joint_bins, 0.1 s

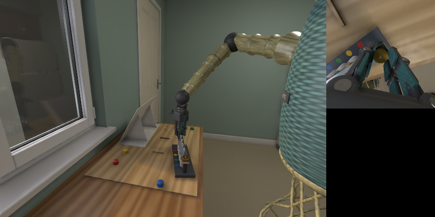R joints 112 54 31 114 -95 -48 -98, 615 -365 125, 1 0 -100, -45 -89 0, 26. Torso joints 820. Base. Camera 332 539 563, 39 -88 -28, -91 -41 1

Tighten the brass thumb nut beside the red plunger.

128 128 128 128 128 128 128 0 128 128 128 128
